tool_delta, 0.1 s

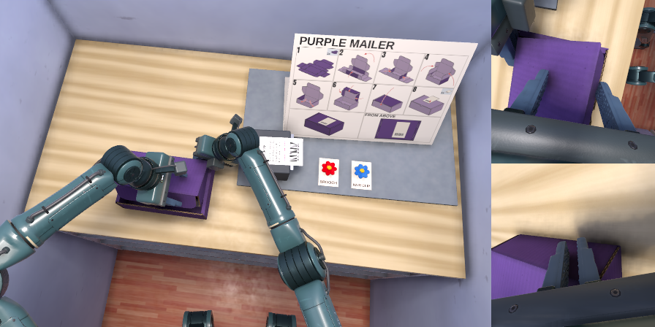R -129 983 335, -56 82 9, 81 57 -10, 12. L -166 894 228, 36 93 1, -15 7 -99, 61. Base. Camera 1026, 0 95 31, 100 1 0

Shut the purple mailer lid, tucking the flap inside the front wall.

R500500501500500500501 L496499509514500505490 B500500500
